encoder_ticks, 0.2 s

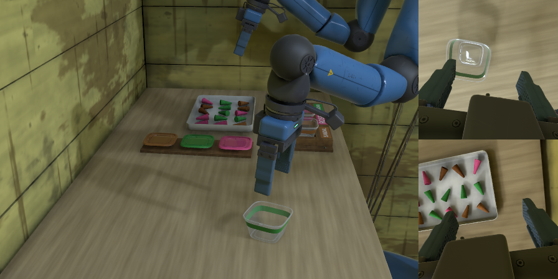R joints 0 11 117 0 -108 0, 535 -215 182, 34 0 -94, 0 -100 0, 94. L joints 43 17 96 6 -110 -62, 429 511 103, 10 -4 -99, -36 -93 1, 89. Torso joints 729. Base. Camera 444 1363 520, 11 -92 -38, -99 -12 -1
2049,2174,3381,2050,818,2046,94,2538,2238,3141,2118,793,1344,89,729,0,0,2048

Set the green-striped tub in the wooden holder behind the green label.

2050,2174,3382,2051,818,2045,94,2563,2275,3059,2114,839,1308,89,729,0,0,2048
